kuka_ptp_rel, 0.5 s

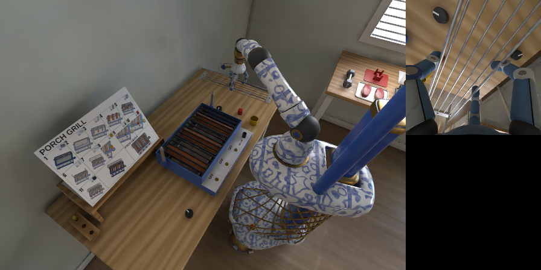R joints 34 59 -39 67 36 65 27, 404 -482 152, -1 -1 -100, -18 -98 2, 90, tips 0 -69 145, 34 27 146, -37 28 146. Torso joints 580. Base. Camera 303 679 1020, 16 -61 -77, -96 -28 3

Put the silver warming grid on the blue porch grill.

PTP_REL {A1 -8.65, A2 -11.80, A3 -0.83, A4 6.53, A5 -6.34, A6 3.94, A7 -4.22}
GRIP(74.9)
